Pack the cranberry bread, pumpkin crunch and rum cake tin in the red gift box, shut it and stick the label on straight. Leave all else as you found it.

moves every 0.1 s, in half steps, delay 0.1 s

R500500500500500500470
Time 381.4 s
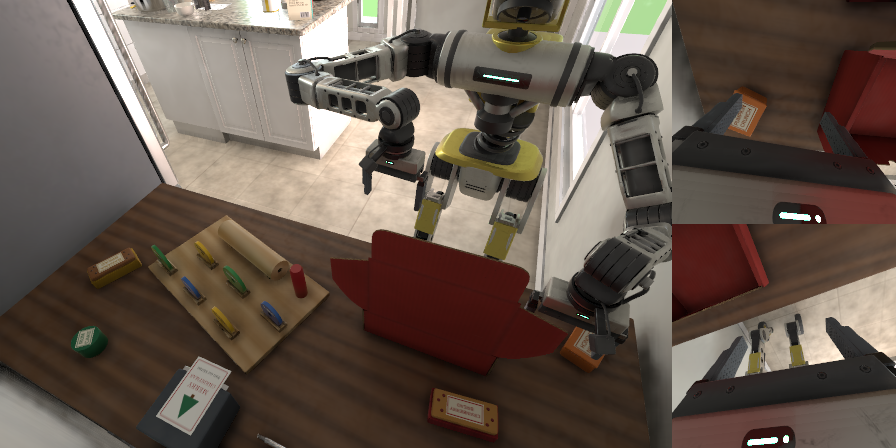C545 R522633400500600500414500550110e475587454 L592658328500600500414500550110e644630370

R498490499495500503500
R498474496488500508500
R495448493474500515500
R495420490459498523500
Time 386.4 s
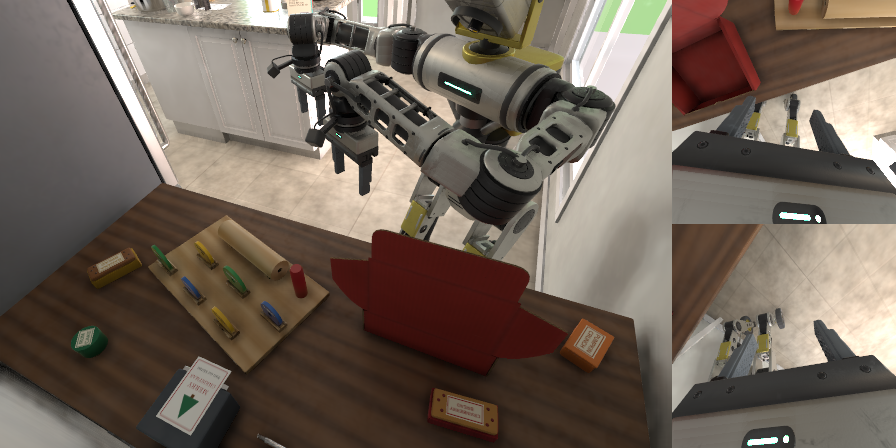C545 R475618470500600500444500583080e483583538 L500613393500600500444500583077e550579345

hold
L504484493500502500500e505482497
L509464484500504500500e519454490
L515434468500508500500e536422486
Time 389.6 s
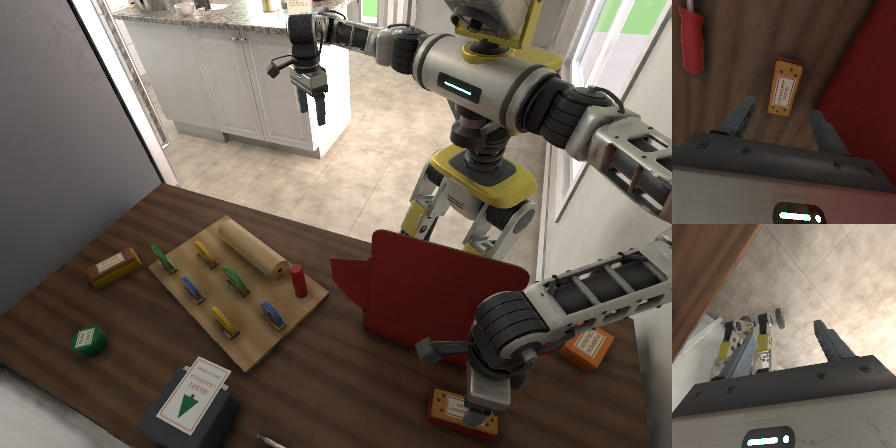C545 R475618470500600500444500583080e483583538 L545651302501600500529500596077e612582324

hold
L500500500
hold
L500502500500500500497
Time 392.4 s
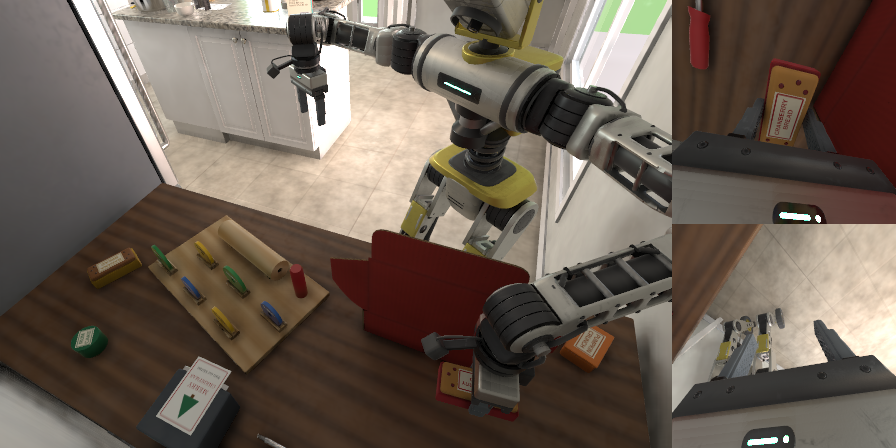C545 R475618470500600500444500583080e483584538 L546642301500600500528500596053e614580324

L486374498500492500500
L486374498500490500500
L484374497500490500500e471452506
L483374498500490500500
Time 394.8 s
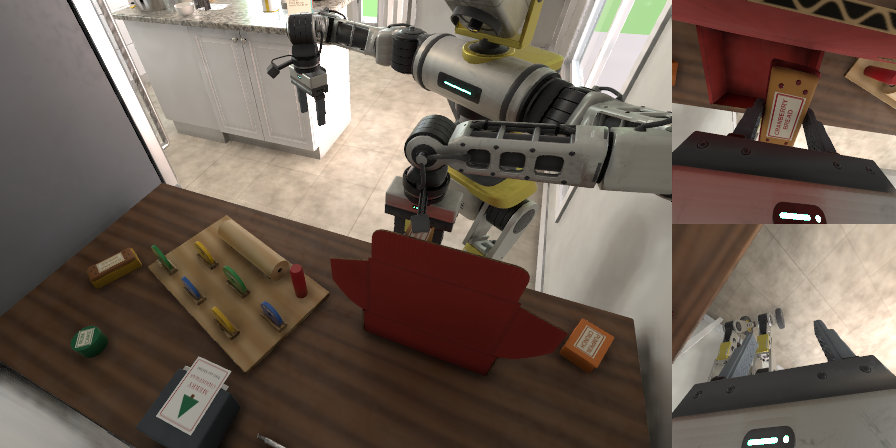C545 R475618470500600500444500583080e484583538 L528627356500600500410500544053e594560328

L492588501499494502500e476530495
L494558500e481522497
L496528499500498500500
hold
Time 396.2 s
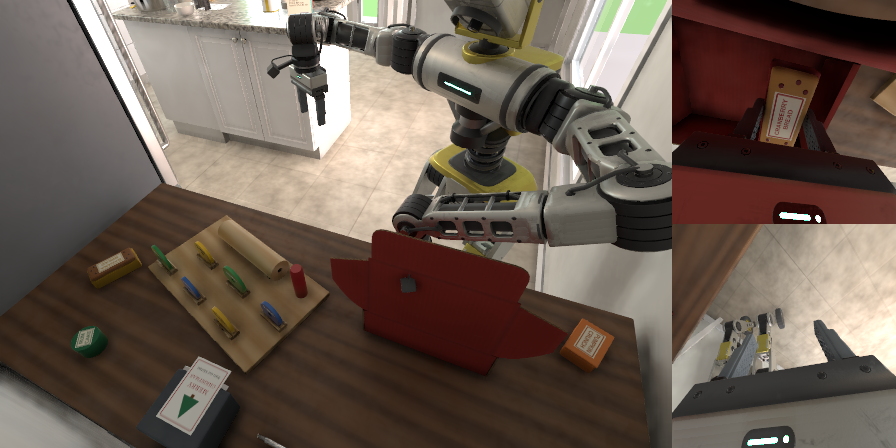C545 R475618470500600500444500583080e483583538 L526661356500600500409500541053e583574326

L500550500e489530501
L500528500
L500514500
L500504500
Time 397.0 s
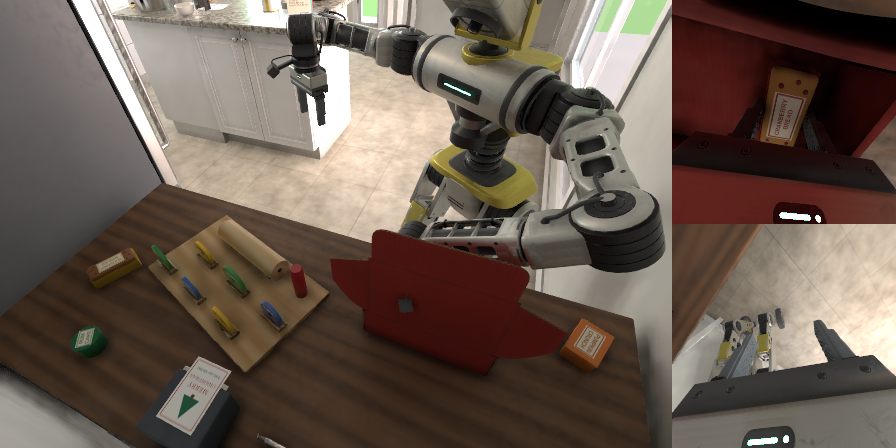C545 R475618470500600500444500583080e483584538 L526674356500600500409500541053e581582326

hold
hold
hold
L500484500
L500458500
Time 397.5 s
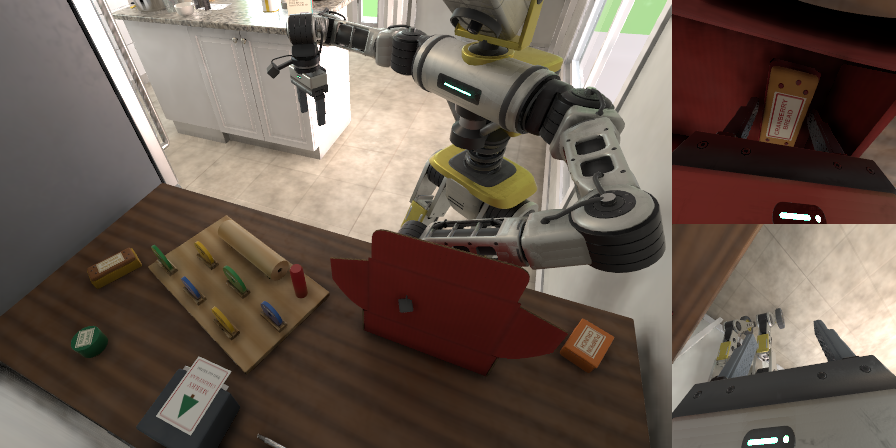C545 R475618470500600500444500583080e483584538 L526674356500600500409500541067e581582326

L500428500
L500398500
L500396500e527454500
L500420500e516460503
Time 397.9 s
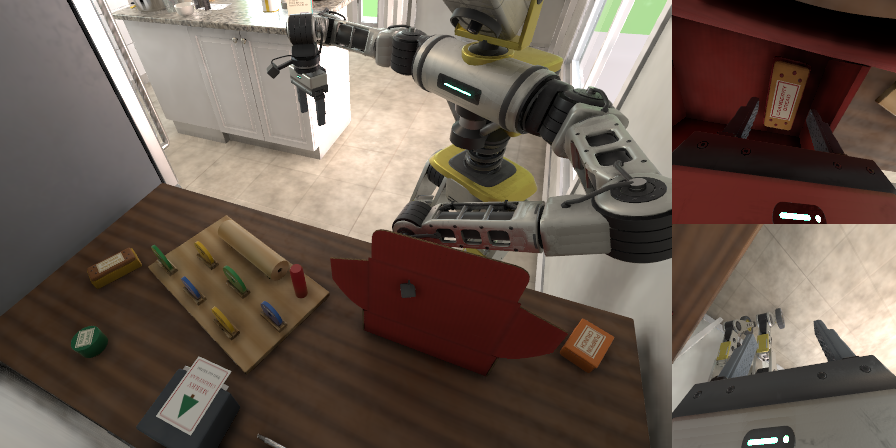C545 R475618470500600500444500583080e483584538 L526659356500600500409500541067e585576326

L500452500
L500478500
hold
hold
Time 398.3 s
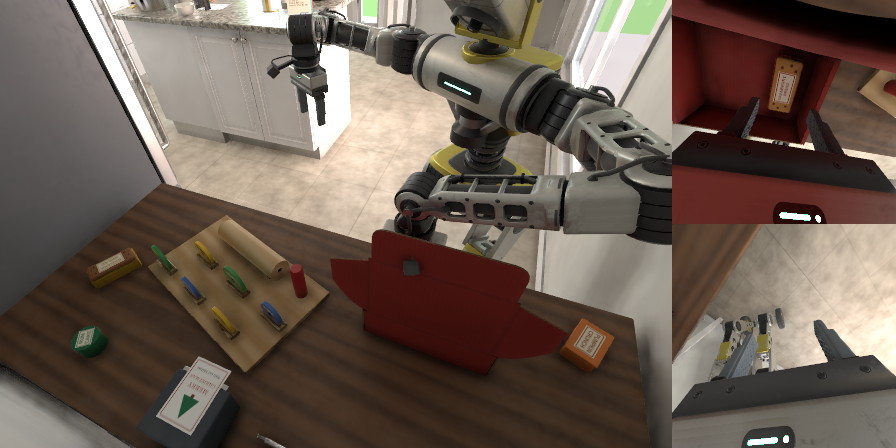C545 R475618470500600500444500583080e483583538 L526647356500600500409500541067e588570326

hold
B500500498
B500500490
B500500478
L499500502 B500500466
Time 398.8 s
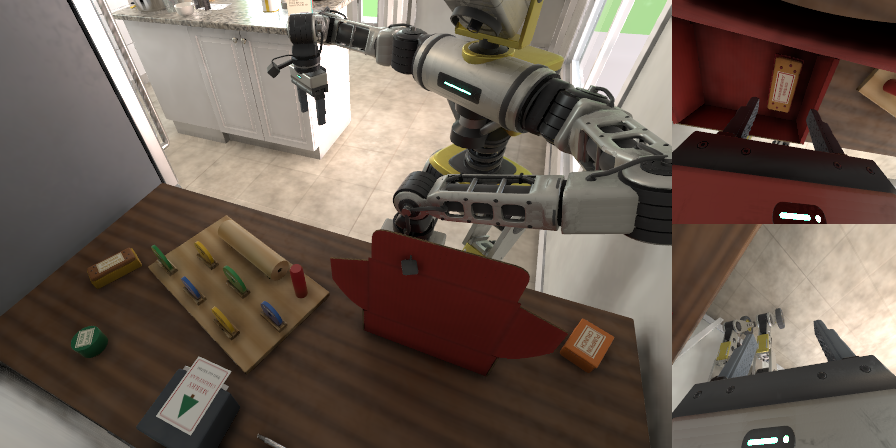C545 R475618471500600500445500584080e484583540 L525647357500600500409500542067e587570326

R500500503 B500500456
L499500502 B500500447
L499500502 B500500439
B500500432
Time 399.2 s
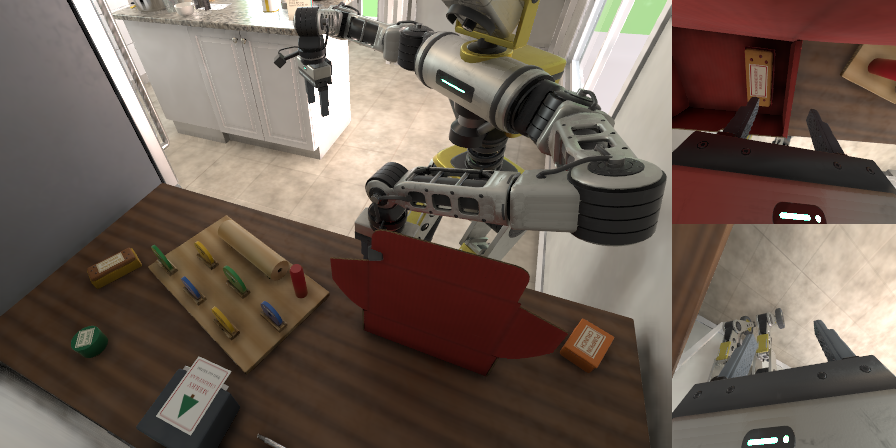C545 R479618484500600500456500590080e497583551 L514647365500600500415500553067e570570327

B500500427
B500500424
R502500501 B500500423
B500500423
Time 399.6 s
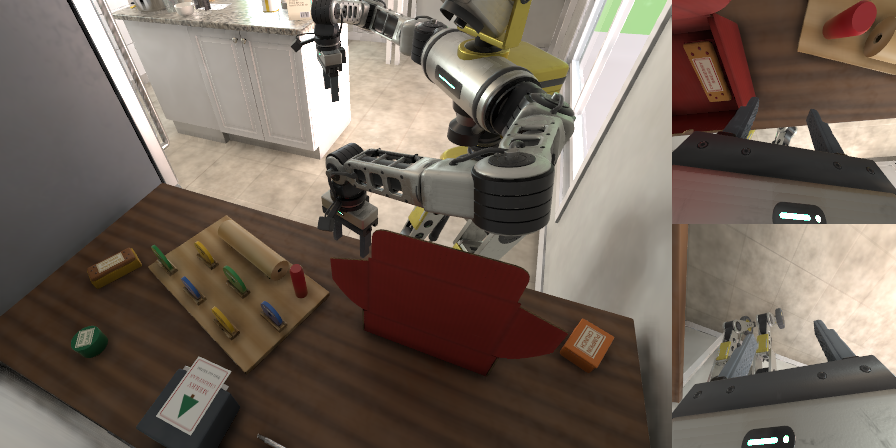C545 R489618506500600500477500597080e521583567 L496647382500600500429500570067e543570332

B500500425
B500500429
B500500434
B500500441
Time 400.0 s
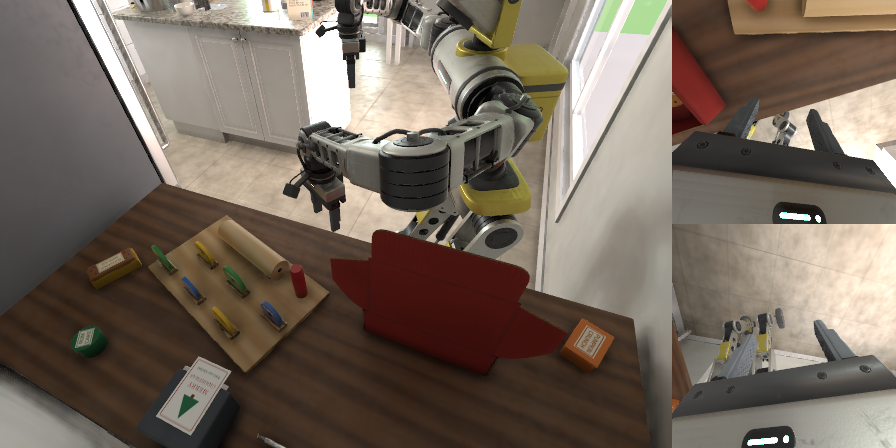C545 R506618528500600500502500600080e555583580 L482647406500600500449500586067e512570347

R498500499 B500500450
B500500460
B500500470
B500500481
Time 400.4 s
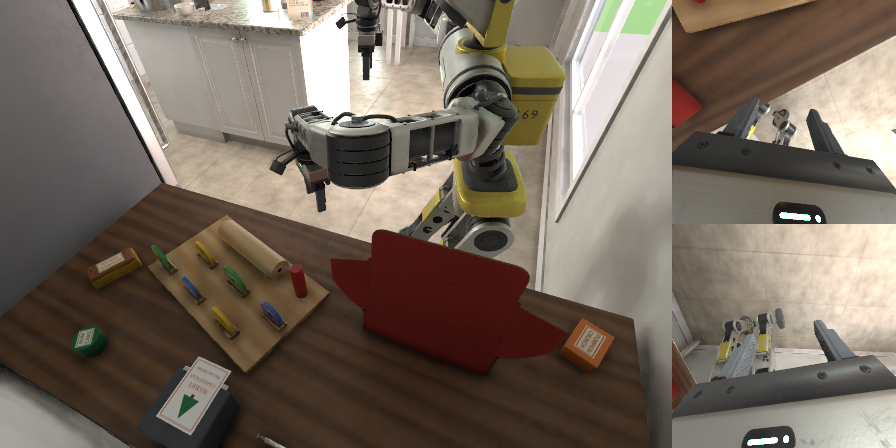C545 R516618537500600499515500599080e569583582 L477647419500600500460500592067e501570355

L501500498
R498500499 L500500497 B505500499
B515500500
B526500498
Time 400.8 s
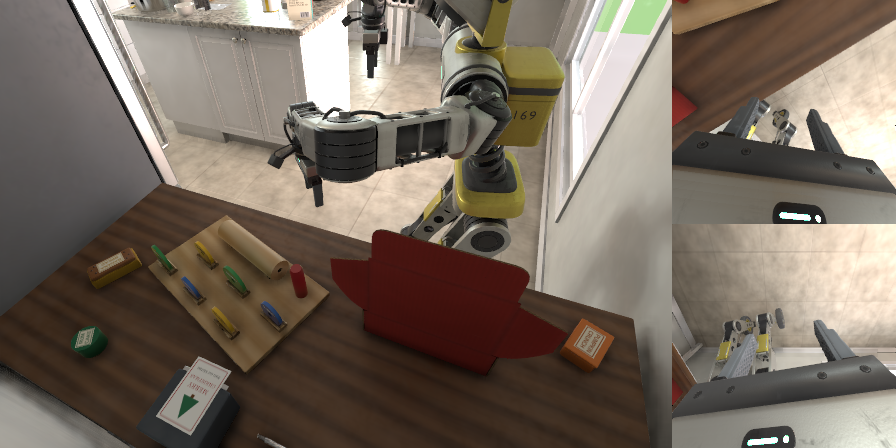C545 R519618539500600500518500598080e573583582 L475647422500600500464500593067e498570358

B536500497
B545500496
B552500496
B558499496
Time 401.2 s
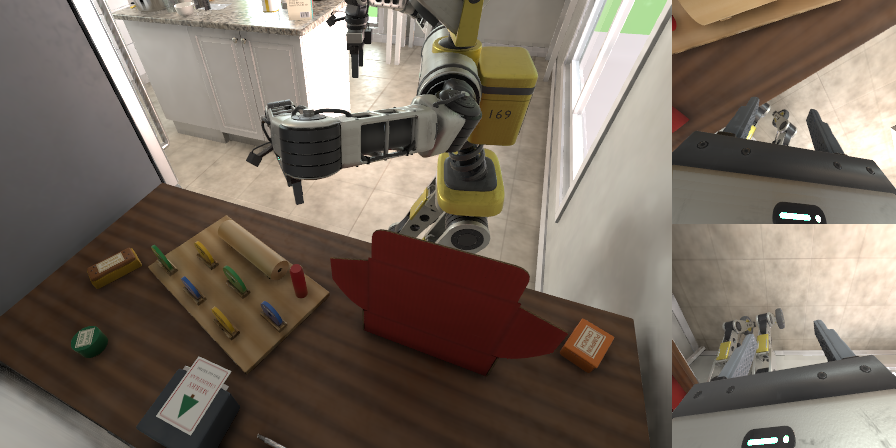C545 R505618542500600500519500598080e559583585 L461647426500600500464500593067e483570361

B563499496
B566500495
B567500495
B566500495
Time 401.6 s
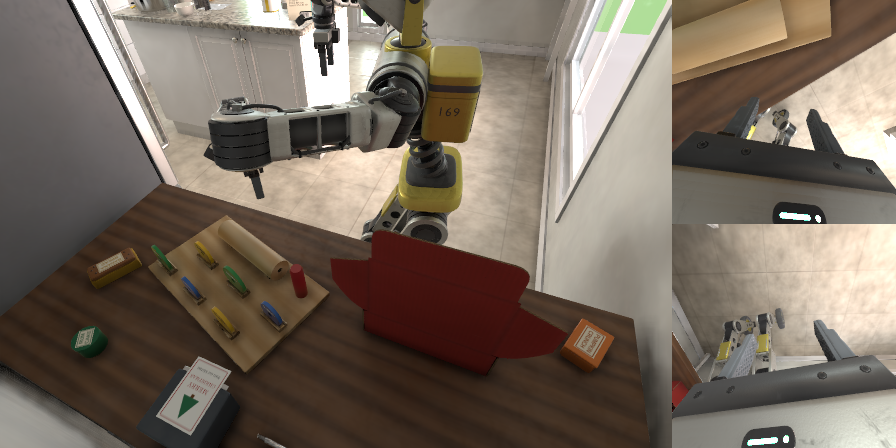C545 R480618549500600500521500598080e535583590 L434647433500600500466500594067e455570368

B564500495
B559500495
B554499496
B547499497
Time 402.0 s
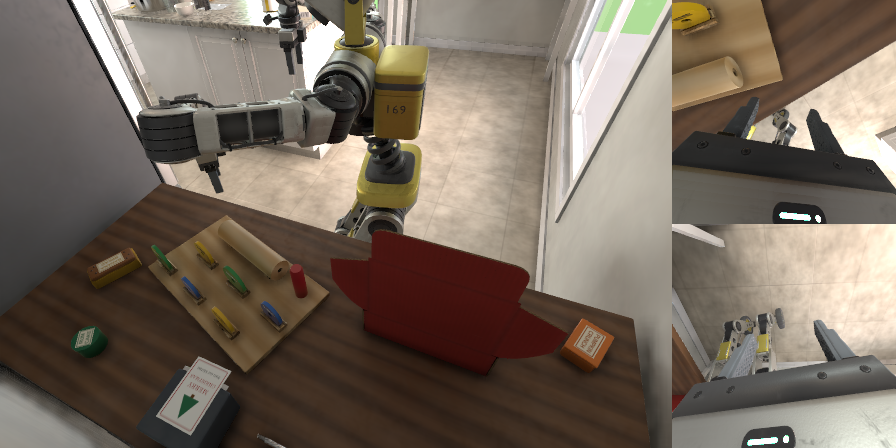C545 R453618555500600500522500598080e509583596 L406647441500600500467500594067e426570375

B539500497
B529500497
B519500498
hold
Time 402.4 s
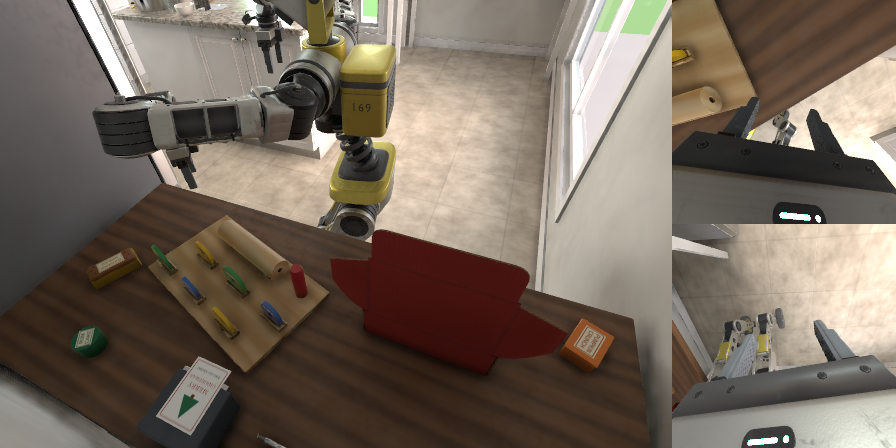C545 R437618560500600500523500597080e493583601 L388647446500600500468500595067e408570380

hold
hold
hold
hold
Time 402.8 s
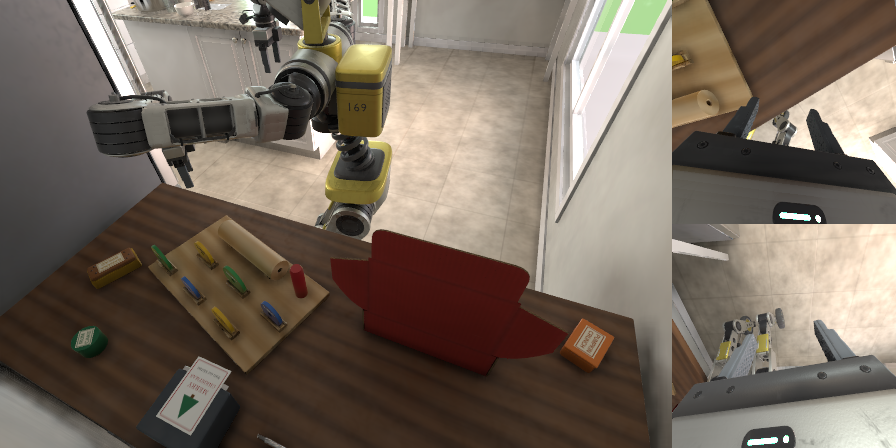C545 R436618560500600500523500597080e492583601 L387647446500600500468500595067e406570381

hold
hold
L494500482500498500512
L487502460500496500500
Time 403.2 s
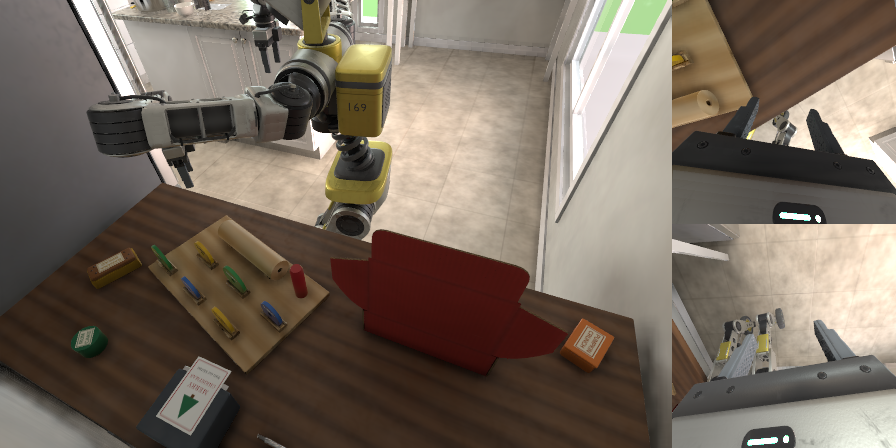C545 R436618561500600500523500597080e492583601 L387647446500600500468500595067e406570380

L478502428500494500500
L472502401500492500500
L465502385500490500500e559518429
L462502379500490500500e559520438
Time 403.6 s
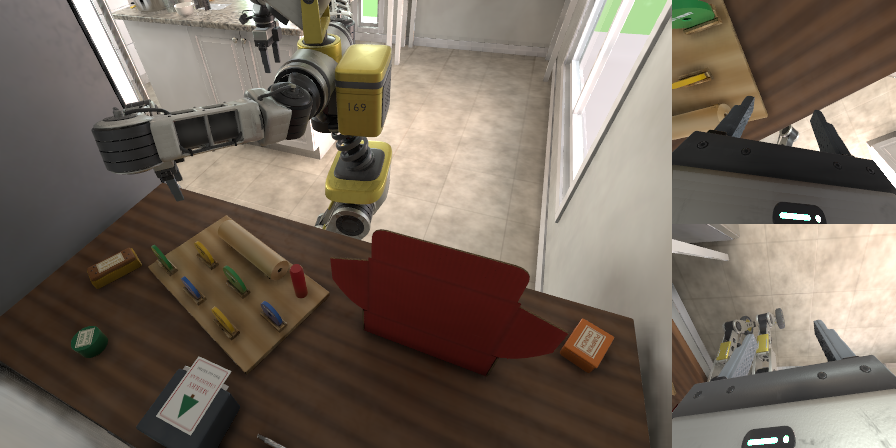C545 R435618561500600500523500597080e492583601 L382647432500600500464500593079e413573370

L463502378500490500500e556522448
L463502378500490500500e555518455
L463502378497490500500
L464502379497490500500
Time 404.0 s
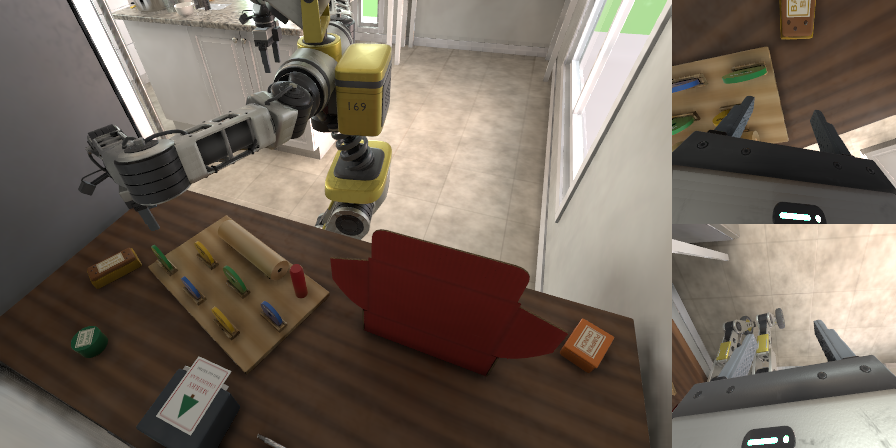C545 R436618561500600500523500597080e492583601 L373648402500600501456499590079e429578356

L463502378500490500500
L463504378500490500500
L463506378499490502500
L462510379497490500500
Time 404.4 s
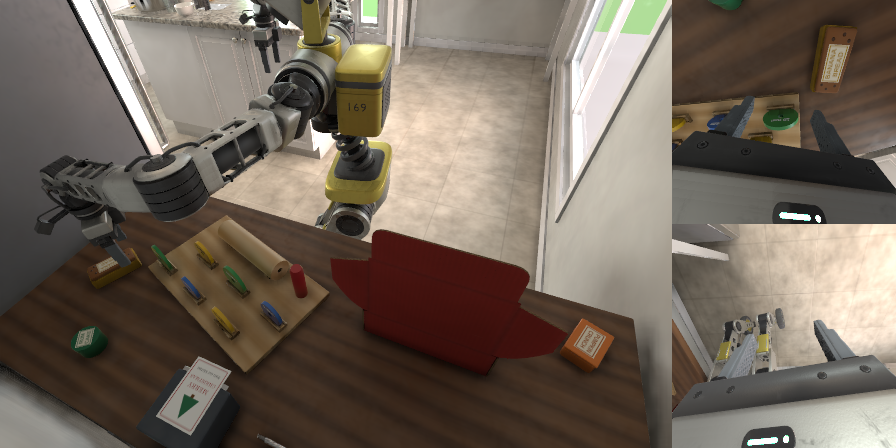C545 R435618561500600500523500597080e492583601 L366648378500600501450499587079e433581353

L462512382499490502500
L462514388499492502500
L471510408499492502500
L478506436
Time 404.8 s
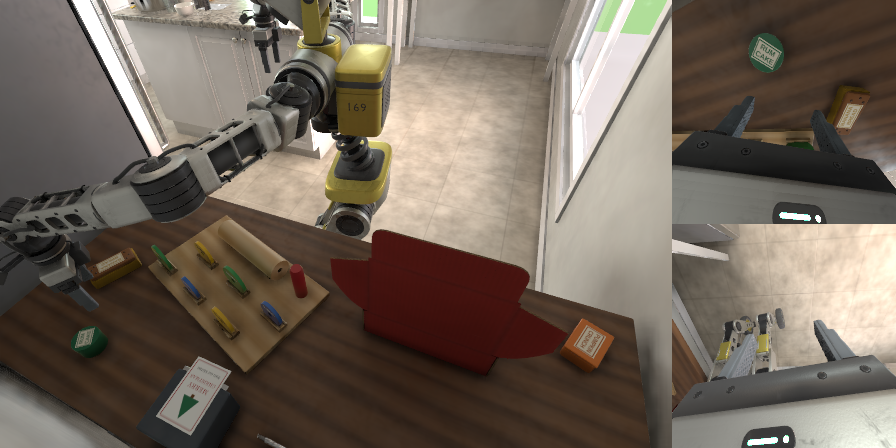C545 R435618561500600500523500597080e492583601 L359651352500600501444500583079e429582355

L486504467
L494502489
hold
L497500500500498500500
